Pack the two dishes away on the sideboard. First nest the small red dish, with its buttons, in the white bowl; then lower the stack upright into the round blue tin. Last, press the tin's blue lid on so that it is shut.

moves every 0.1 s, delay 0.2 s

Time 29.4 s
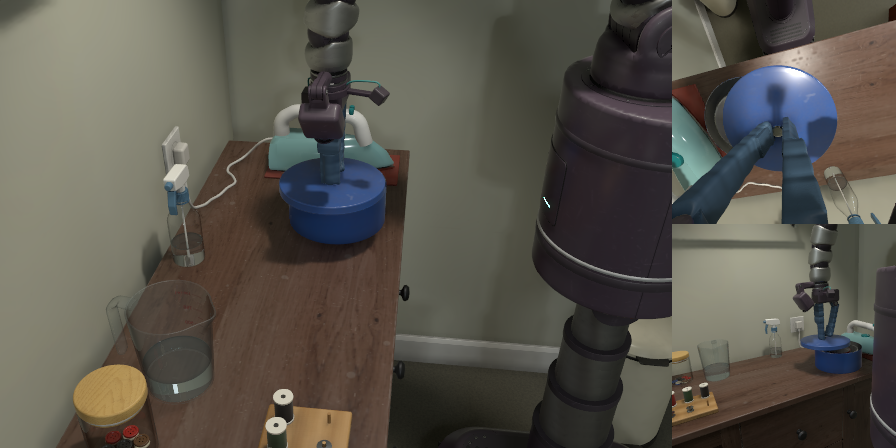C534 R494664533501600502484502401018e521532536

R505500526
R506500530502500500500
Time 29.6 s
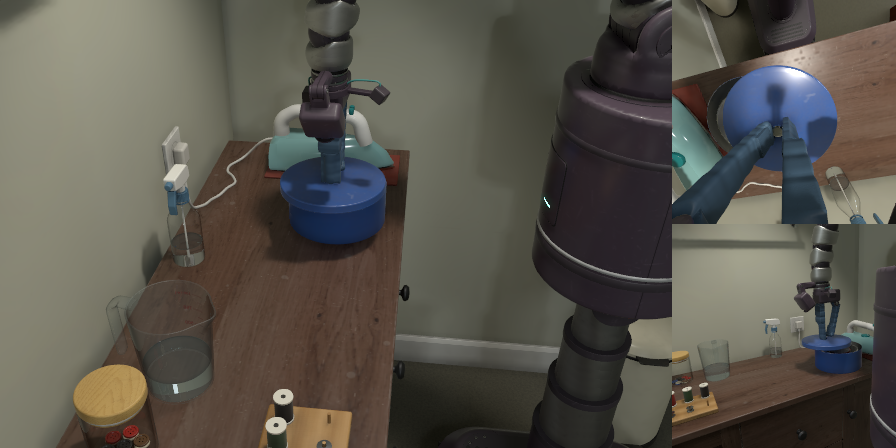C534 R495664536501600502484502401018e521532537

R506502527
R504505518502500500500
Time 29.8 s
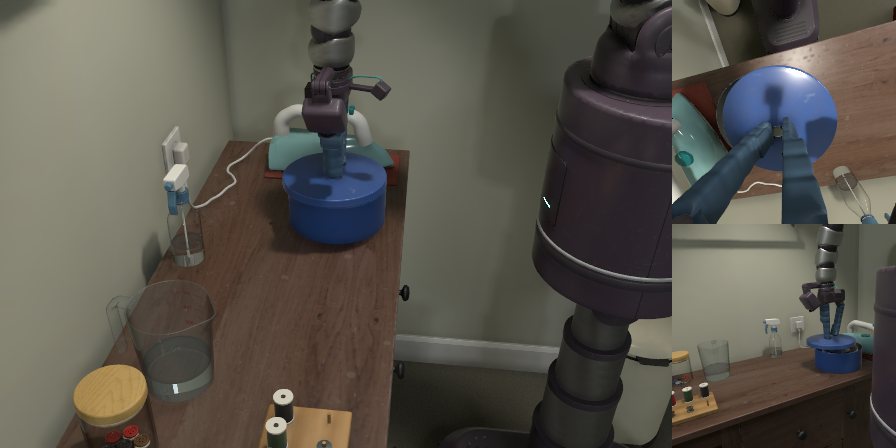C534 R495664542501600503484503401018e523533541

R502508509
R501509502
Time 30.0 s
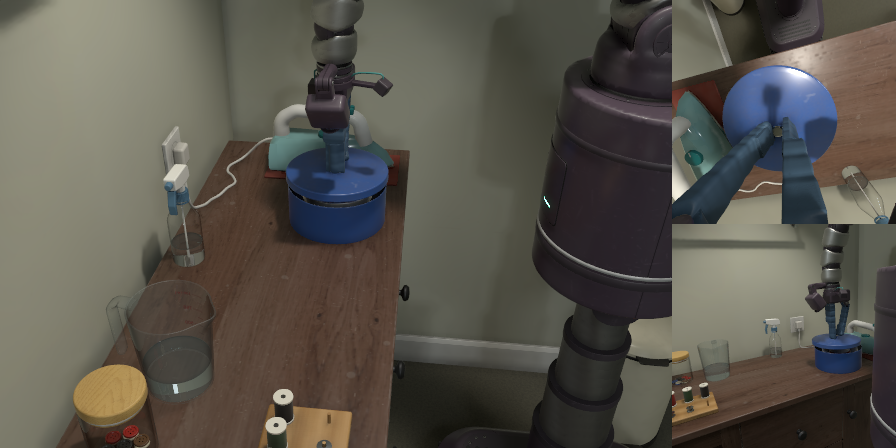C534 R496665548501600503484503401018e524534546

R501508499
R501507499
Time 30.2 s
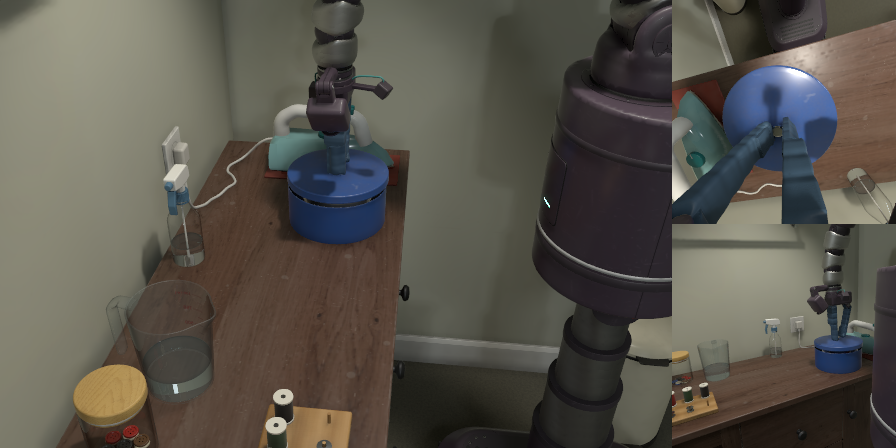C534 R497668550501600504484504401018e524536547

R501506499
R502507499
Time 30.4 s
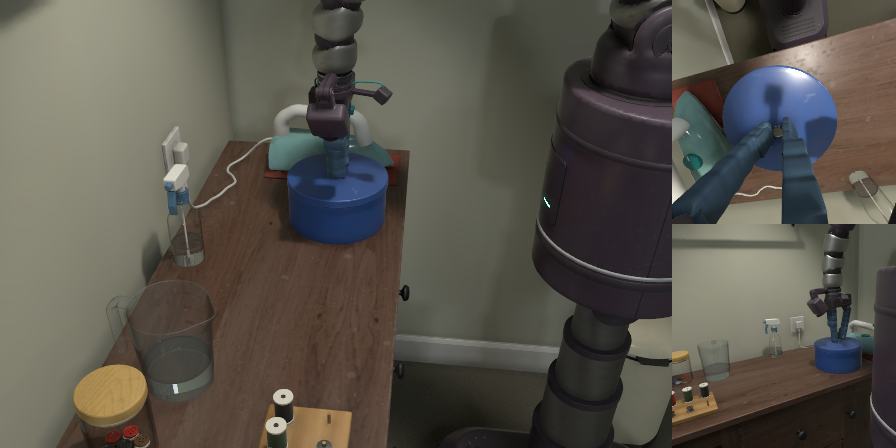C534 R496670549501600505484505401018e523538546

R502507499
R502506499
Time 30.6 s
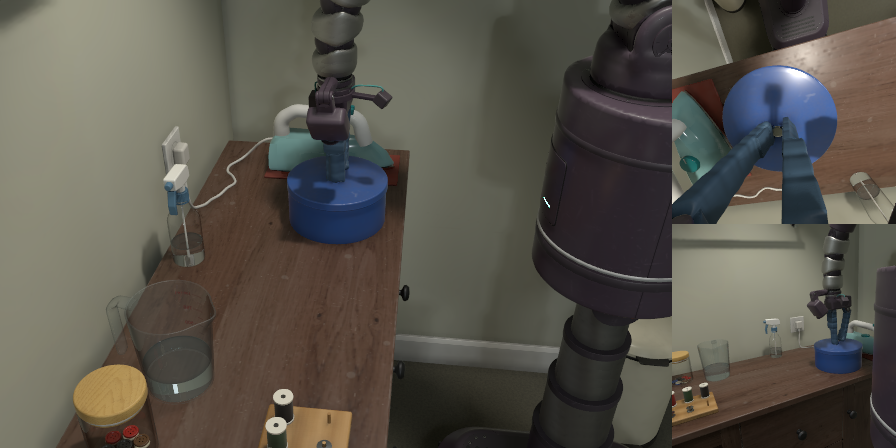C534 R496672549501600504484504401018e522539546

hold
hold
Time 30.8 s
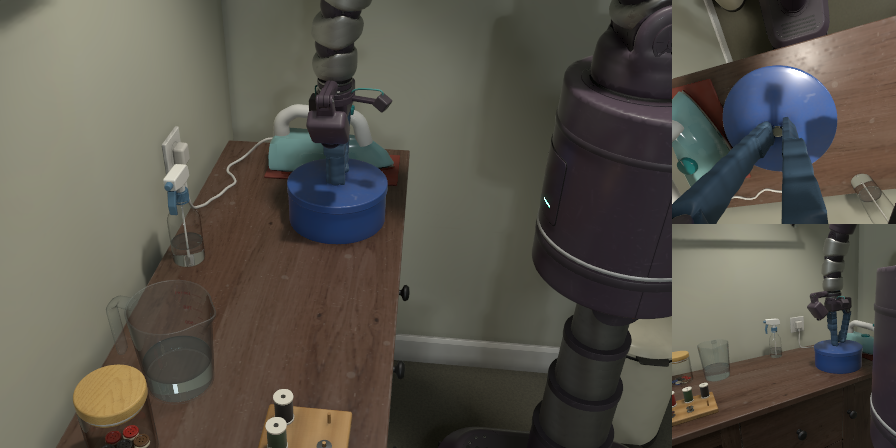C534 R496673550500600505484505401018e522541546

hold
R502504498500500500516
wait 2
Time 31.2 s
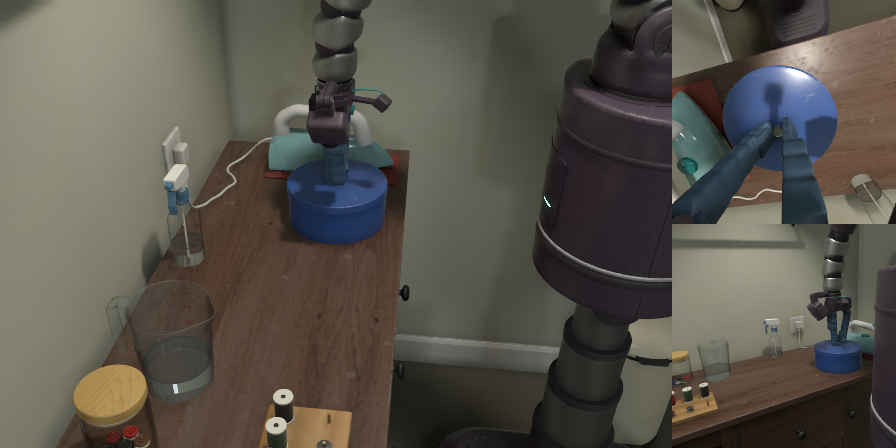C534 R496673550500600505484505401018e522541546

hold
R502503498
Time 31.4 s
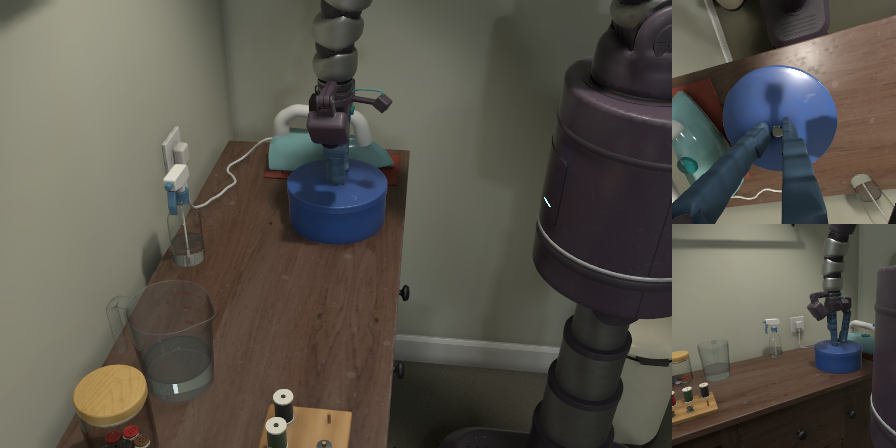C534 R496673550500600505484505401031e521541546

R501500498
R501495497
R501490496
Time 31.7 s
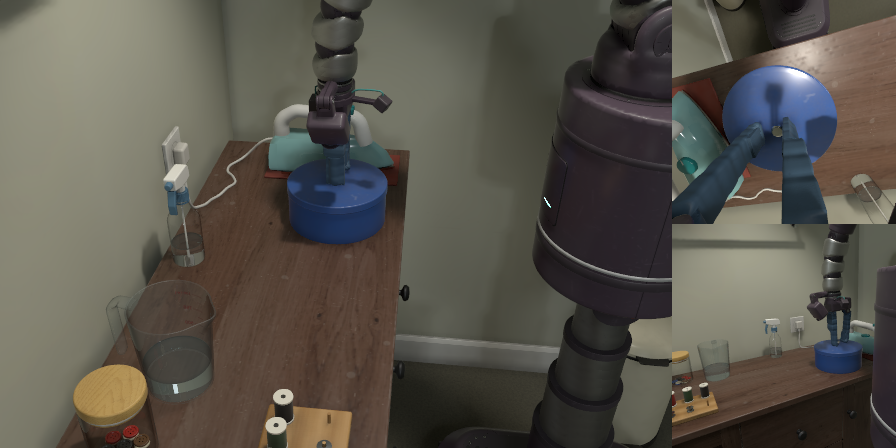C534 R496673549500600505484505401034e521541546

R501481496500500500540e508487500
R502472497500500501540
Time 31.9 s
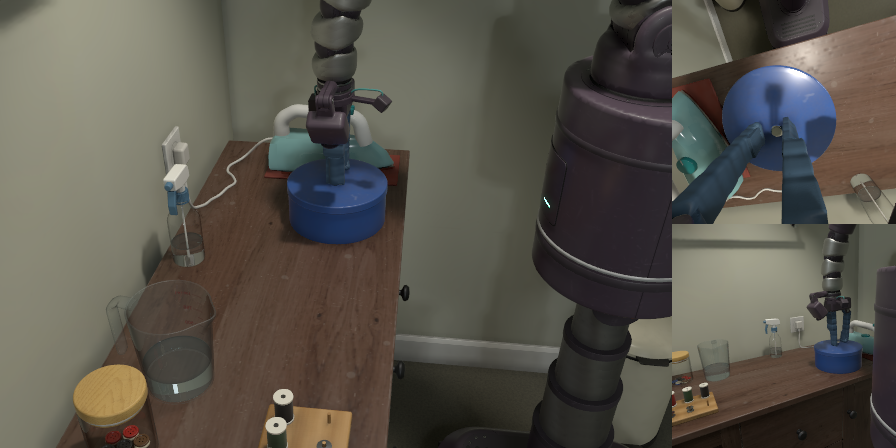C534 R496673549500600505484505401034e522540545

R498465496501499503540
R497464499504499507540e515468496
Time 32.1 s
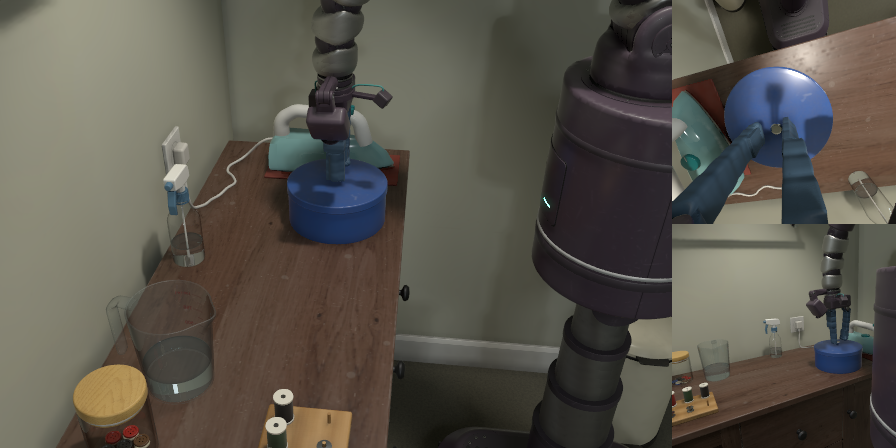C534 R497670549500600505484505402037e523537546

R499466501506499509540
R500466502506499510524
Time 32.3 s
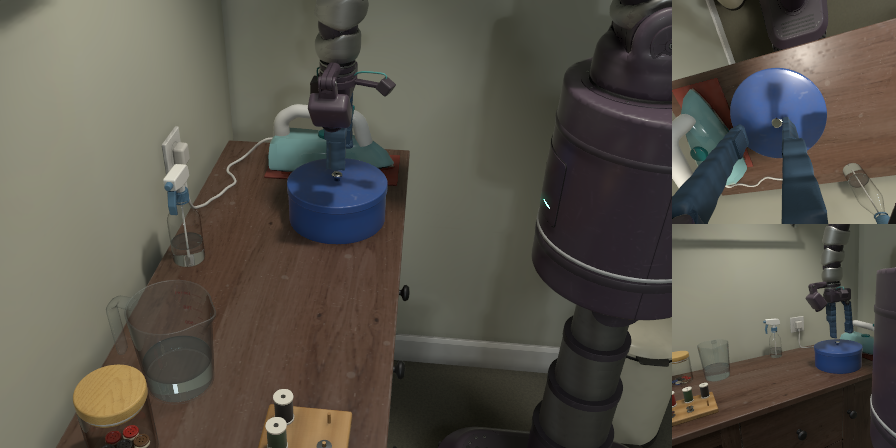C534 R496662548497600507484506401073e526531545

R502469502505499510500
R500472501504499509500e511477475
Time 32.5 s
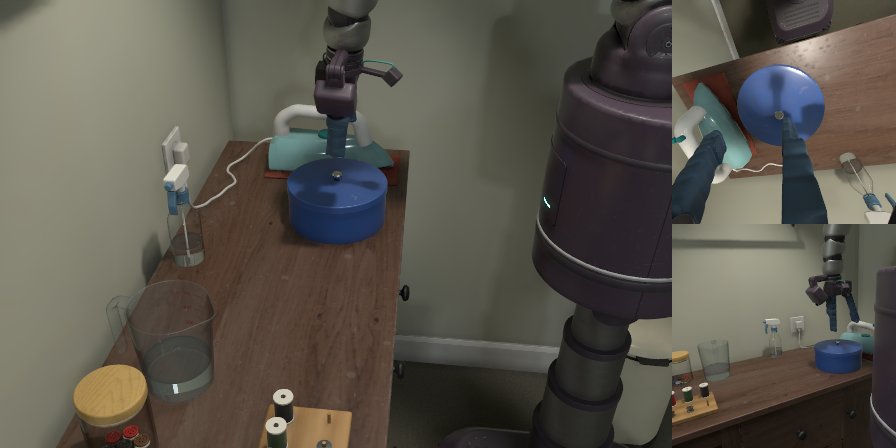C534 R496655548490599512484510402106e528523541

R500479500503499506500e509484480
R501487500501499503500e505492490
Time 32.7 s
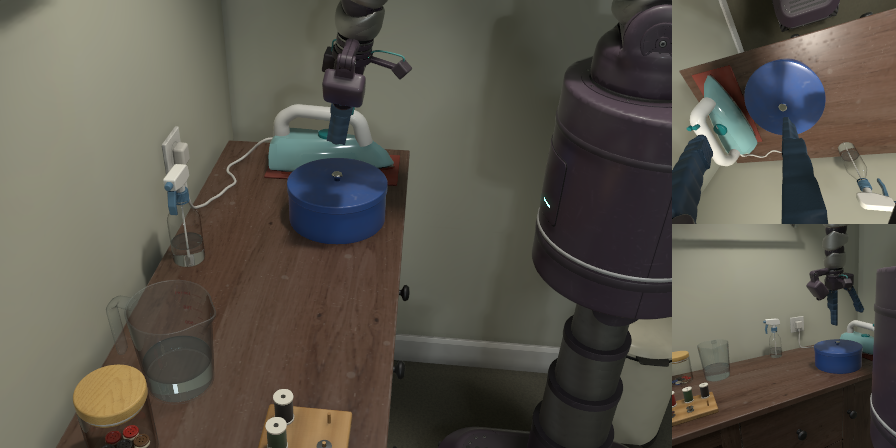C534 R497649549483597517484514402116e530516533

Re503497500
hold
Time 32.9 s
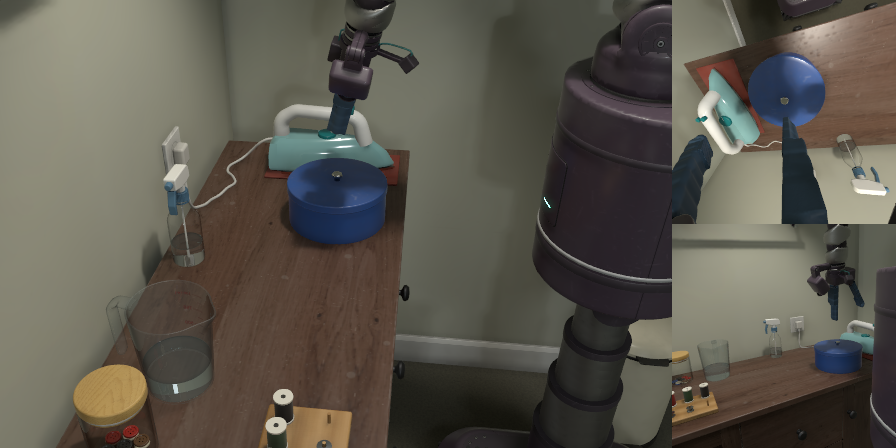C534 R497644549478596519484516403116e532512526

R501499500
hold
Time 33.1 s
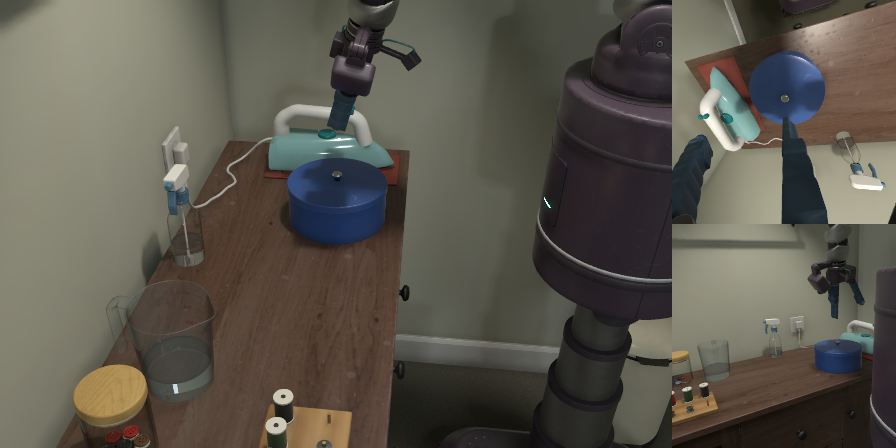C534 R497643549477595519484516403116e532511525

hold
hold
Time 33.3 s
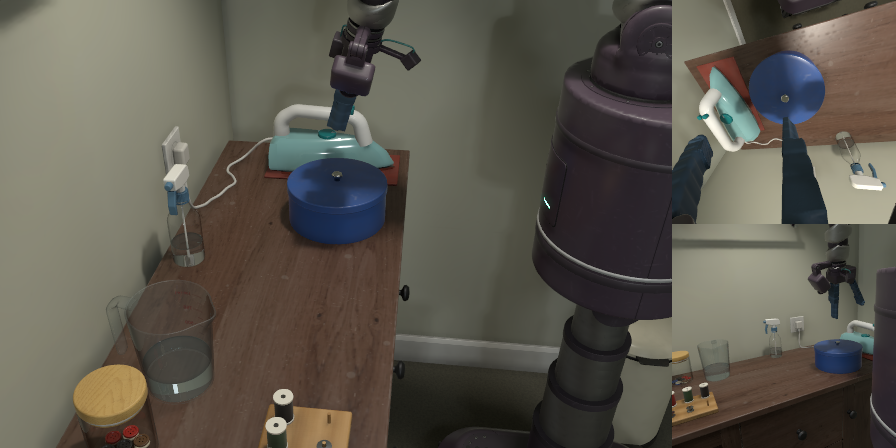C534 R497643550477595519484515402116e533511526

hold
hold
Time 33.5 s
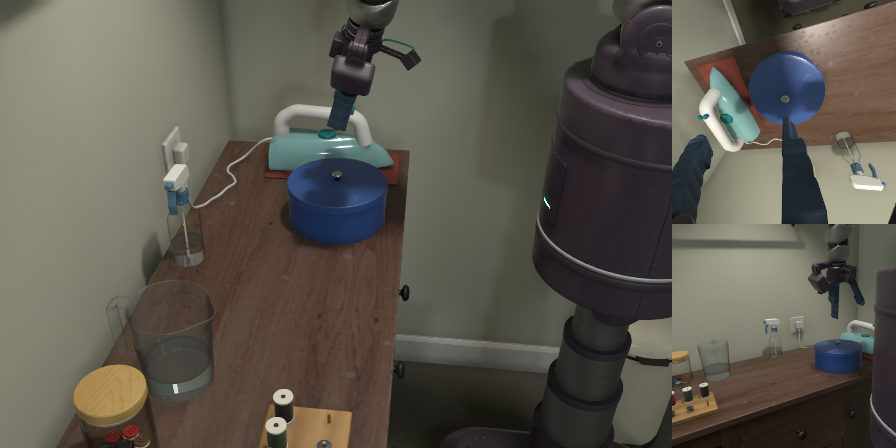C534 R497643550477595519484515402116e533511526

hold
hold
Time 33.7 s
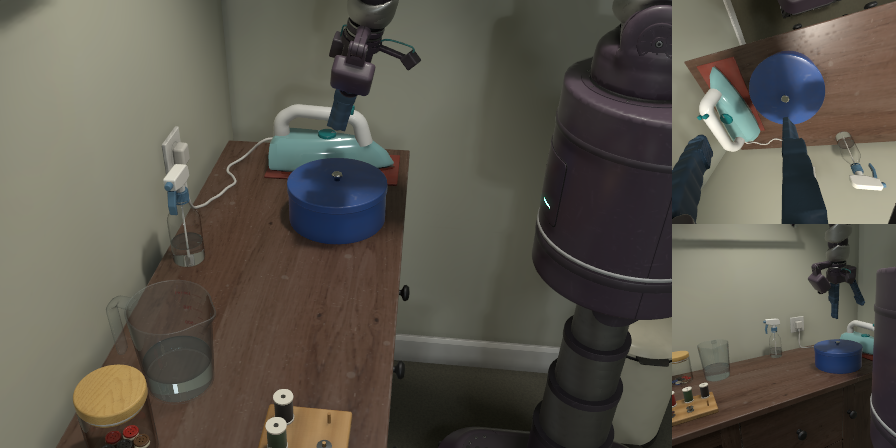C534 R497643550477595519484515402116e533511526

hold
hold
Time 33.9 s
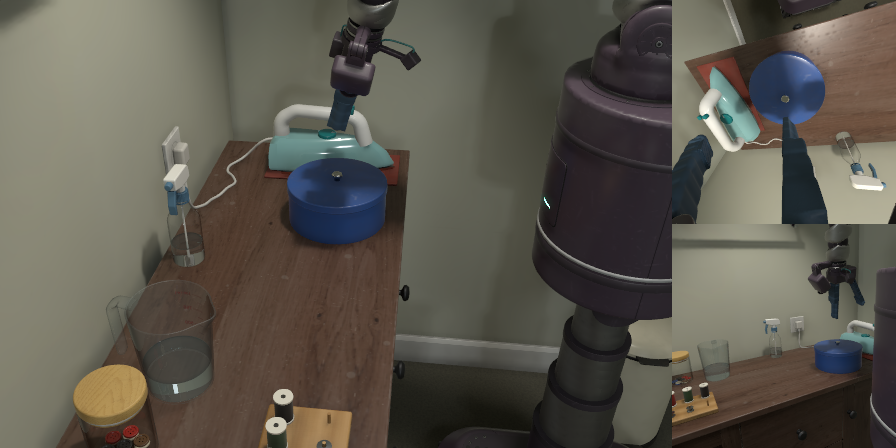C534 R497643550477595519484515402116e533511526

hold
hold
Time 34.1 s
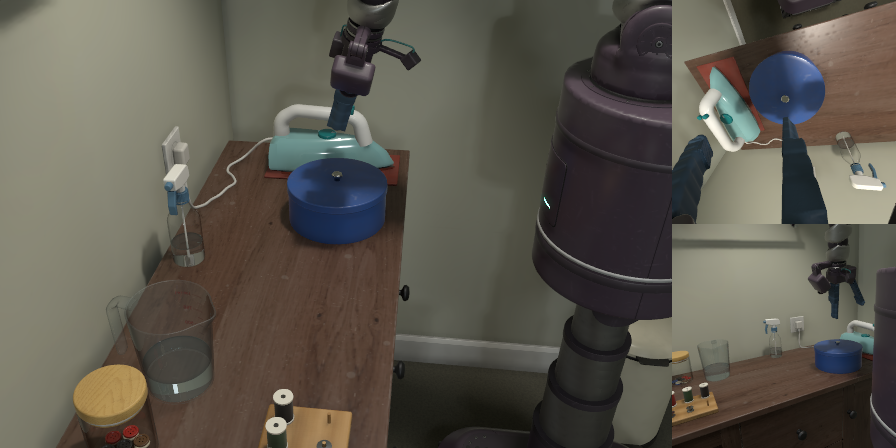C534 R497643550477595519484515402116e533511526

done
